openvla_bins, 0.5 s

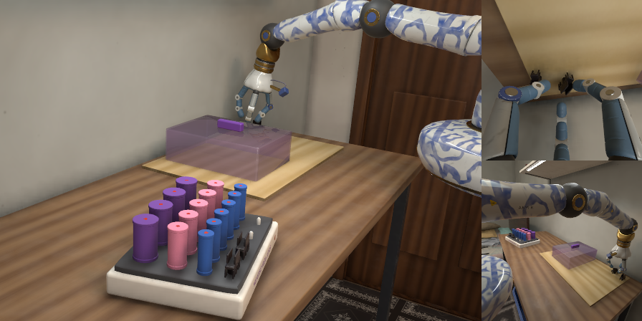R 26 -132 1641, -26 89 37, -89 -8 -45, 42, tips 0 -29 146, 25 14 146, -25 14 147. Base. Camera 445, 6 -95 -31

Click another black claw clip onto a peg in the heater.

125 141 131 129 128 129 57 128 133 128 125 126 128 133 126 128 128 128 128
